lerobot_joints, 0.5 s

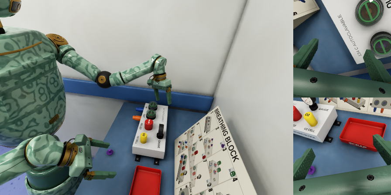R joints 66 60 -84 125 35 -46 -111, 497 -158 1015, 70 45 -56, 54 -84 -1, 110. L joints 64 -10 25 62 117 129 -12, 647 245 1030, 26 -14 -96, -71 64 -29, 86. Torso joints 384. Camera 665 -446 1474, -14 83 -53, 98 19 5
{"right_j1.pos": 66.1, "right_j2.pos": 60.5, "right_j3.pos": -84.2, "right_j4.pos": 125.1, "right_j5.pos": 35.4, "right_j6.pos": -46.3, "right_j7.pos": -111.3, "right_grip.pos": 100, "left_j1.pos": 64.4, "left_j2.pos": -9.6, "left_j3.pos": 24.9, "left_j4.pos": 62.1, "left_j5.pos": 117.2, "left_j6.pos": 129.3, "left_j7.pos": -12.4, "left_grip.pos": 78, "t1.pos": 384.3}

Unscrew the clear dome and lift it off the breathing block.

{"right_j1.pos": 66.1, "right_j2.pos": 60.5, "right_j3.pos": -84.2, "right_j4.pos": 125.1, "right_j5.pos": 35.4, "right_j6.pos": -46.3, "right_j7.pos": -111.3, "right_grip.pos": 100, "left_j1.pos": 60.3, "left_j2.pos": -5.9, "left_j3.pos": 13.6, "left_j4.pos": 64.8, "left_j5.pos": 121.9, "left_j6.pos": 136.8, "left_j7.pos": -57.7, "left_grip.pos": 78, "t1.pos": 384.3}
